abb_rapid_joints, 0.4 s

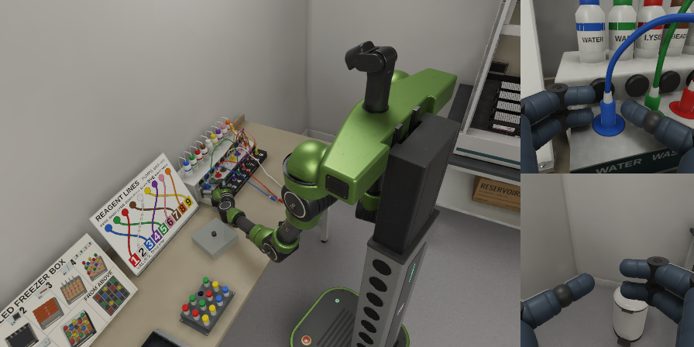R joints 76 -16 106 83 -58 3, 329 -638 930, 53 -84 -6, -84 -54 8, 22, tips 0 -20 130, 12 19 131, -12 19 131. L joints -9 16 65 93 -33 -9, 769 74 896, 100 -3 -6, -3 -99 -10, 23, tips 0 21 130, 12 -19 130, -12 -19 130. Torso joints 617. Base. Camera -358 845 2121, 53 -53 -67, -75 -66 -7
T_ROB_R: MoveAbsJ [75.5,-16.0,106.1,83.3,-58.0,2.6], vmax, fine, tool0;
T_ROB_R: g_MoveTo 22.0;
T_ROB_R: Set_thumb [0.0,-20.0,129.7];
T_ROB_R: Set_index [11.5,19.3,130.8];
T_ROB_R: Set_middle [-11.5,18.8,130.6];
T_ROB_L: MoveAbsJ [-8.6,16.2,64.7,92.7,-32.8,-9.4], vmax, fine, tool0;
T_ROB_L: g_MoveTo 22.7;
T_ROB_L: Set_thumb [0.0,20.7,129.6];
T_ROB_L: Set_index [11.5,-18.9,130.4];
T_ROB_L: Set_middle [-11.5,-19.1,130.5];
Set_torso [616.5];
Set_base [0.0,0.0,0.0];

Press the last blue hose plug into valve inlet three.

T_ROB_R: g_MoveTo 22.4;
T_ROB_R: Set_thumb [0.0,-20.0,129.8];
T_ROB_R: Set_index [11.5,19.2,130.9];
T_ROB_R: Set_middle [-11.5,19.2,130.8];
T_ROB_L: MoveAbsJ [-8.8,15.5,65.7,92.0,-32.7,-8.5], vmax, fine, tool0;
T_ROB_L: g_MoveTo 21.7;
T_ROB_L: Set_thumb [0.0,19.9,128.9];
T_ROB_L: Set_index [11.5,-18.8,130.4];
T_ROB_L: Set_middle [-11.5,-19.0,130.5];
Set_base [0.0,0.1,0.0];
